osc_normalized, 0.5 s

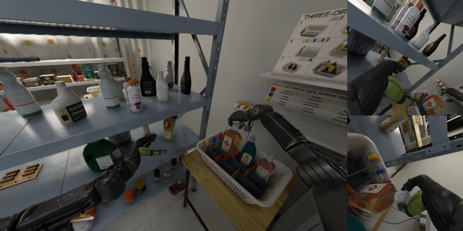R 677 -488 1003, 30 -40 -86, 80 61 0, 32, tips 16 23 124, 25 70 125, 7 69 125, -10 43 56, -22 42 51. L 503 9 1072, 41 -89 -20, -91 -40 -6, 90, tips 15 6 124, 21 -99 125, 4 -99 125, -12 -100 122, -27 -99 105. Base. Head -7 30. Camera 116 -14 1434, 86 -10 -50, -12 -99 0

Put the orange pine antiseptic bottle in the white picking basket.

[0.001, -0.002, -0.085, 0.016, 0.006, -0.002, 0.65, 0.000, 0.000, 0.000, 0.000, 0.000, 0.000, 0.000, 0.000, 0.000, 0.000, 0.000, 0.000, 0.000, 0.000, 0.000, 0.000, 0.000, 0.000, 0.000, 0.000, 0.000, -0.87, 0.000, 0.000, 0.000, 0.000, 0.000, 0.000, 0.000, 0.000, 0.000, 0.000, 0.000, 0.000, 0.000, 0.000, 0.000, 0.000, 0.000, 0.000, 0.000, 0.000]
